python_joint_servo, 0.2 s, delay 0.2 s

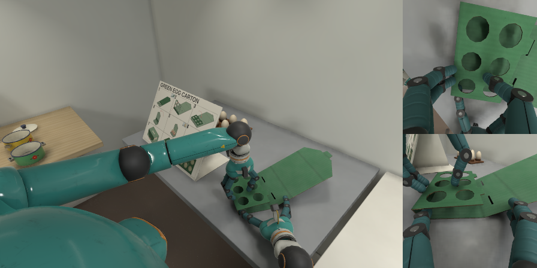R joints 11 24 -9 111 37 -31 68, 529 -176 22, 84 44 -31, 49 -86 13, 126, tips 0 -76 145, 12 74 147, -12 74 146. L joints 86 3 -46 48 -128 93 5, 548 -92 47, 5 -4 -100, 66 -75 7, 45, tips 0 31 145, 12 -30 146, -12 -32 146. Torso joints 461. Base. Camera -14 -229 644, 76 36 -54, 40 -92 -6
right.servo_j([0.196, 0.425, -0.158, 1.931, 0.652, -0.547, 1.182])
right.gripper.move(0.126)
right.move_thumb(0.000, -0.076, 0.145)
right.move_index(0.012, 0.074, 0.147)
right.move_middle(-0.012, 0.074, 0.146)
left.servo_j([1.496, 0.050, -0.809, 0.841, -2.230, 1.619, 0.083])
left.gripper.move(0.045)
left.move_thumb(0.000, 0.031, 0.145)
left.move_index(0.012, -0.030, 0.146)
left.move_middle(-0.012, -0.032, 0.146)
torso.move(0.461)
base.move(0.000, 0.000, 0.000)

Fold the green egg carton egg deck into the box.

right.servo_j([0.197, 0.429, -0.161, 1.931, 0.654, -0.546, 1.179])
right.move_thumb(0.000, -0.079, 0.144)
right.move_middle(-0.012, 0.074, 0.147)
left.servo_j([1.580, -0.018, -0.822, 0.645, -2.185, 1.599, -0.120])
left.gripper.move(0.059)
left.move_thumb(0.000, 0.040, 0.145)
left.move_index(0.012, -0.035, 0.146)
left.move_middle(-0.012, -0.036, 0.146)
